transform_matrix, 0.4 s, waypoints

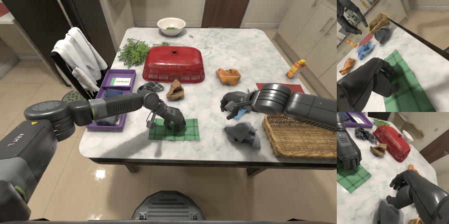R 442 -242 146, 0 0 -100, 98 21 0, 26, tips 15 27 124, 21 68 125, 4 68 125, -13 68 122, -28 70 110. L 445 -28 15, 1 -2 -100, 3 100 -2, 27, tips 15 -26 124, 21 -68 125, 4 -69 125, -13 -68 122, -28 -70 110. Base. Head 0 52. Camera 78 -1 641, 60 0 -80, 0 -100 0
right matrix: -0.210 0.978 0.000 0.442 0.978 0.210 0.002 -0.242 0.002 0.000 -1.000 0.146; gripper: 0.026; thumb: 0.015 0.027 0.124; index: 0.021 0.068 0.125; middle: 0.004 0.068 0.125; ring: -0.013 0.068 0.122; little: -0.028 0.070 0.110
left matrix: -0.999 0.035 0.005 0.445 0.035 0.999 -0.015 -0.028 -0.006 -0.015 -1.000 0.015; gripper: 0.027; thumb: 0.015 -0.026 0.124; index: 0.021 -0.068 0.125; middle: 0.004 -0.069 0.125; ring: -0.013 -0.068 0.122; little: -0.028 -0.070 0.110
base: 0.000 0.000 0.000
head: 0.001 0.906

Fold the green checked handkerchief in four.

right matrix: -0.210 0.978 -0.001 0.442 0.978 0.210 0.002 -0.243 0.002 0.000 -1.000 0.145
left matrix: -0.999 0.036 0.004 0.445 0.035 0.999 -0.016 -0.028 -0.005 -0.015 -1.000 0.011; gripper: 0.009; thumb: 0.016 -0.038 0.122; index: 0.021 -0.062 0.124; middle: 0.004 -0.065 0.124; ring: -0.013 -0.062 0.122; little: -0.027 -0.065 0.110
head: -0.001 0.904
